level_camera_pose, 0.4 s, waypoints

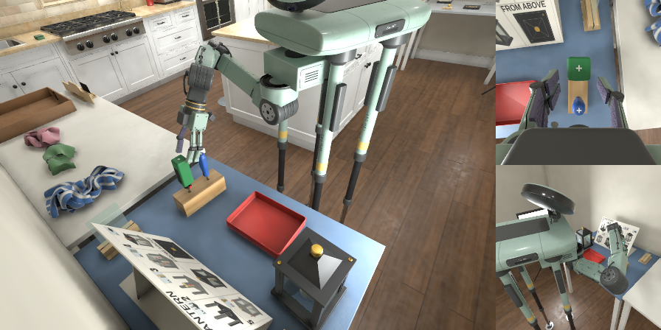R -241 510 659, -33 89 -33, -71 0 70, 66. Base. Camera 1505, -5 66 75, 100 7 0
R440628415467589467429500570066 B500500500

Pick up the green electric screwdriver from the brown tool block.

R434644408467588467429500570066
